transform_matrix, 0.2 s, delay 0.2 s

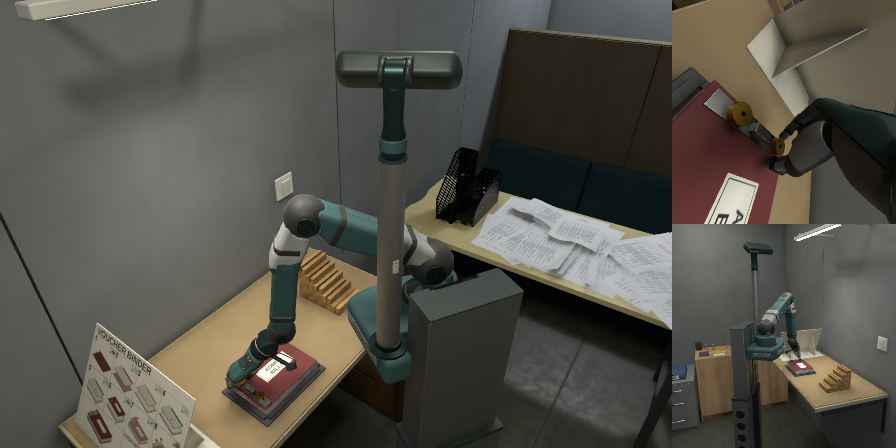R 206 503 65, 42 11 -90, -25 97 0, 19, tips 15 23 125, 15 71 125, 6 43 74. Base. Camera -771 536 1188, 79 -28 -54, -36 -93 -4
matrix: -0.871 -0.254 0.419 0.206 -0.229 0.967 0.110 0.503 -0.434 -0.001 -0.901 0.065; gripper: 0.019; thumb: 0.015 0.023 0.125; index: 0.015 0.071 0.125; middle: 0.006 0.043 0.074
base: 0.000 0.000 0.000

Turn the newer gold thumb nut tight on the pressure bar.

matrix: -0.697 -0.436 0.569 0.205 -0.339 0.900 0.273 0.502 -0.632 -0.003 -0.775 0.064; gripper: 0.008; thumb: 0.015 0.030 0.125; index: 0.015 0.062 0.126; middle: 0.006 0.044 0.074
base: 0.000 0.000 0.001
